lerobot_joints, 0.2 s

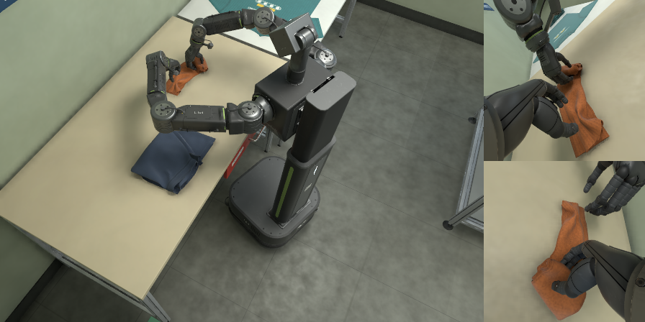R joints 102 -2 -123 52 130 -59 -36, 586 39 852, -7 -35 -93, 20 91 -36, 32, tips 13 18 104, 18 62 105, 3 62 105, -11 61 103, -24 63 93. L joints 88 53 -88 90 108 -58 -33, 563 193 897, 0 0 -100, -43 90 0, 39, tips 13 -13 104, 17 -65 105, 4 -65 105, -11 -66 102, -23 -68 92. Torso joints 620. Base. Camera -481 847 2158, 35 -39 -86, -69 -72 5
{"right_j1.pos": 101.5, "right_j2.pos": -1.9, "right_j3.pos": -122.6, "right_j4.pos": 51.8, "right_j5.pos": 130.2, "right_j6.pos": -59.2, "right_j7.pos": -36.3, "right_grip.pos": 39, "right_thumb_x.pos": 12.7, "right_thumb_y.pos": 18.1, "right_thumb_z.pos": 104.3, "right_index_x.pos": 17.7, "right_index_y.pos": 62.4, "right_index_z.pos": 105.1, "right_middle_x.pos": 3.2, "right_middle_y.pos": 62.2, "right_middle_z.pos": 105.0, "right_ring_x.pos": -11.0, "right_ring_y.pos": 61.4, "right_ring_z.pos": 102.9, "right_little_x.pos": -24.4, "right_little_y.pos": 62.9, "right_little_z.pos": 92.8, "left_j1.pos": 88.4, "left_j2.pos": 52.8, "left_j3.pos": -88.5, "left_j4.pos": 89.7, "left_j5.pos": 108.1, "left_j6.pos": -57.6, "left_j7.pos": -32.9, "left_grip.pos": 49, "left_thumb_x.pos": 12.7, "left_thumb_y.pos": -13.3, "left_thumb_z.pos": 104.4, "left_index_x.pos": 17.3, "left_index_y.pos": -65.3, "left_index_z.pos": 105.0, "left_middle_x.pos": 3.7, "left_middle_y.pos": -65.2, "left_middle_z.pos": 104.9, "left_ring_x.pos": -10.8, "left_ring_y.pos": -65.6, "left_ring_z.pos": 102.5, "left_little_x.pos": -23.3, "left_little_y.pos": -68.1, "left_little_z.pos": 91.6, "t1.pos": 619.6, "forward.pos": 0.0, "left.pos": 0.0, "turn_left.pos": 0.0}

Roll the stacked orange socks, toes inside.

{"right_j1.pos": 99.0, "right_j2.pos": 5.5, "right_j3.pos": -115.6, "right_j4.pos": 58.8, "right_j5.pos": 127.1, "right_j6.pos": -51.9, "right_j7.pos": -37.0, "right_grip.pos": 50, "right_thumb_x.pos": 12.7, "right_thumb_y.pos": 13.1, "right_thumb_z.pos": 104.3, "right_index_x.pos": 17.7, "right_index_y.pos": 65.6, "right_index_z.pos": 104.6, "right_middle_x.pos": 3.2, "right_middle_y.pos": 66.2, "right_middle_z.pos": 104.8, "right_ring_x.pos": -10.1, "right_ring_y.pos": 64.6, "right_ring_z.pos": 102.4, "right_little_x.pos": -23.4, "right_little_y.pos": 66.9, "right_little_z.pos": 91.8, "left_j1.pos": 88.3, "left_j2.pos": 52.8, "left_j3.pos": -88.5, "left_j4.pos": 89.7, "left_j5.pos": 108.1, "left_j6.pos": -57.6, "left_j7.pos": -32.9, "left_grip.pos": 49, "left_thumb_x.pos": 12.8, "left_thumb_y.pos": -13.2, "left_thumb_z.pos": 104.4, "left_index_x.pos": 17.2, "left_index_y.pos": -65.4, "left_index_z.pos": 105.0, "left_middle_x.pos": 3.7, "left_middle_y.pos": -64.8, "left_middle_z.pos": 104.9, "left_ring_x.pos": -10.8, "left_ring_y.pos": -65.3, "left_ring_z.pos": 102.4, "left_little_x.pos": -23.2, "left_little_y.pos": -68.3, "left_little_z.pos": 91.6, "t1.pos": 619.7, "forward.pos": -0.1, "left.pos": 0.0, "turn_left.pos": 0.0}
